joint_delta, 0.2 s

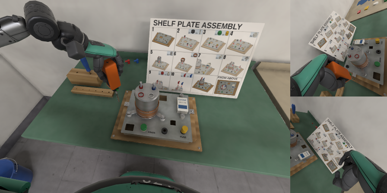R joints 49 68 -5 114 83 -99 11, 428 -331 411, 0 0 -100, 94 34 0, 10, tips 18 29 107, 17 65 108, 6 44 74, -10 40 66, -22 39 59. L joints 80 76 -70 130 84 -61 13, 413 176 266, 0 0 -100, -75 66 0, 37, tips 15 -19 124, 21 -71 125, 4 -71 125, -12 -66 122, -28 -88 110. Torso joints 309. Base. Head 8 48. Camera 105 11 559, 61 9 -78, 14 -99 -1

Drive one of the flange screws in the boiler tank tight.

R499500501500500500500501t500500500i500499500m500500500r500500500l501501499 L496475505504541499429485t500476494i499513497m500507498r501505498l500499500 B500500500
